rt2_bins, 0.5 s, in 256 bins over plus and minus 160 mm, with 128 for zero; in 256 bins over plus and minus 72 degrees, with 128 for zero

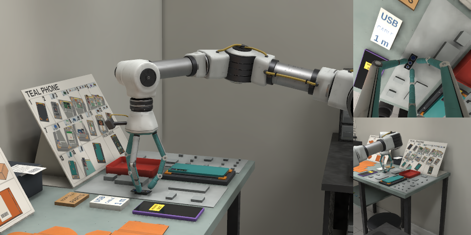R 660 52 22, 0 0 -100, -1 -100 0, 29, tips 0 -21 199, 18 10 199, -18 10 199. Base. Camera 153 1343 476, 30 -93 -19, -95 -30 0

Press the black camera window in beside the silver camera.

0 128 128 127 128 128 128 226 128 132 128 125 126 128 131 127 128 128 128 128
